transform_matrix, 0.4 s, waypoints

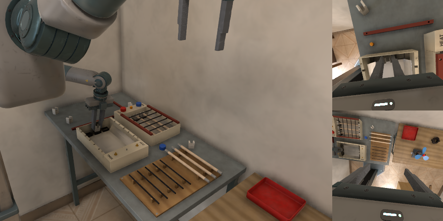R 435 -290 584, 0 0 -100, 0 -100 0, 128. L 394 310 39, -11 14 -98, 99 1 -11, 27. Base. Camera -103 -767 725, 60 66 -45, 76 -65 5
right matrix: 1.000 0.000 -0.002 0.435 0.000 -1.000 0.001 -0.290 -0.002 -0.001 -1.000 0.584; gripper: 0.128
left matrix: 0.004 0.994 -0.109 0.394 0.990 0.012 0.141 0.310 0.141 -0.109 -0.984 0.039; gripper: 0.027
base: 0.000 0.000 0.000

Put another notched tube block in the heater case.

right matrix: 1.000 0.000 -0.002 0.435 0.000 -1.000 0.000 -0.290 -0.002 0.000 -1.000 0.584
left matrix: -0.001 0.998 -0.065 0.397 0.996 0.007 0.090 0.309 0.090 -0.065 -0.994 0.033; gripper: 0.000
